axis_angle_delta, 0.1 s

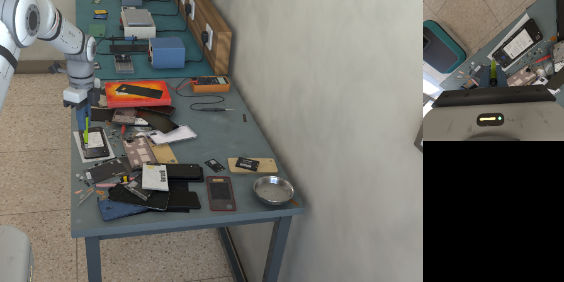R 286 588 117, -1 -2 -100, 55 84 -2, 13. Camera 306 -590 837, 24 80 -55, 97 -23 8

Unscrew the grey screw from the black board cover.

position: 0.0 0.0 -0.2; rotation: 0.01 0.01 1.00 30.6; gripper: 0.0
